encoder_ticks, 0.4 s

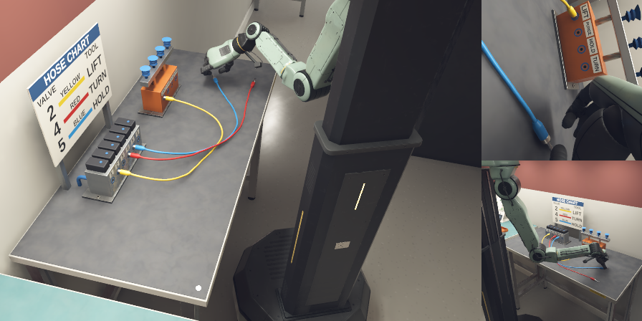R joints -18 13 86 39 -68 -100, 599 298 33, 51 15 -85, -22 97 4, 15, tips 22 32 129, 23 80 130, 8 52 89, -13 48 80. Torso joints 744. Base. Camera -889 510 976, 71 -16 -69, -18 -98 5
1840,2192,3026,2491,1276,914,15,22,32,129,23,80,130,8,52,89,-13,48,80,744,0,0,2048

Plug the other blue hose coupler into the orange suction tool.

1819,2138,3035,2479,1377,912,16,23,32,129,23,81,130,8,52,90,-13,48,80,744,0,0,2048
